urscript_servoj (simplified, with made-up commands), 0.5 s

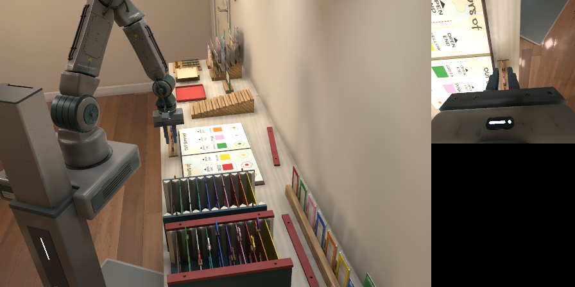R joints 3 32 -29 139 52 19 74, 348 -158 76, 0 0 -100, -47 88 0, 18. Torso joints 589. Base. Camera -811 -805 847, 79 32 -52, 34 -94 -5
servoj([0.0446, 0.5650, -0.5063, 2.4249, 0.9139, 0.3310, 1.2877])
rq_move(213)
set_torso([0.589])
set_base([0.000, 0.000, 0.0000])

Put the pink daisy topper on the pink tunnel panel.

servoj([0.0807, 0.6541, -0.3954, 2.3696, 1.0086, 0.2781, 1.2665])
set_base([0.000, 0.000, 0.0003])
